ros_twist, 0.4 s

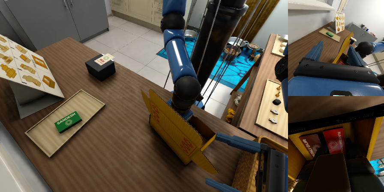R 433 70 781, 0 0 -100, -26 -96 0, 65. L 585 207 1016, 16 -97 -20, -95 -21 24, 80. Base. Camera 736 127 1308, -51 -36 -78, -60 80 2

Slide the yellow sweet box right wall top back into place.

right_twist: {linear: {x: -0.002, y: -0.008, z: 0.155}, angular: {x: 0.00, y: 0.00, z: 0.00}}
right_gripper: {position: 0.065}
left_twist: {linear: {x: 0.000, y: 0.000, z: 0.000}, angular: {x: 0.00, y: 0.00, z: 0.00}}
left_gripper: {position: 0.080}
cmd_vel: {linear: {x: 0.000, y: 0.000}, angular: {z: 0.000}}
